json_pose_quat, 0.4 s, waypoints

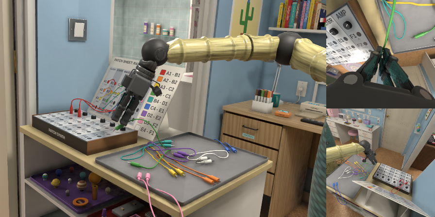R 787 63 941, 22 35 -91, -84 54 0, 5. Base. Camera -20 678 1217, 69 -68 -23, -69 -72 8
{"arm": {"position": [0.787, 0.063, 0.941], "rotation": [0.186, -0.468, 0.858, 0.104], "gripper": 0.005}, "base": [0.000, 0.000, 0.000]}

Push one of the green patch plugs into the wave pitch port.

{"arm": {"position": [0.851, 0.072, 0.941], "rotation": [0.019, -0.660, 0.751, 0.015], "gripper": 0.000}}
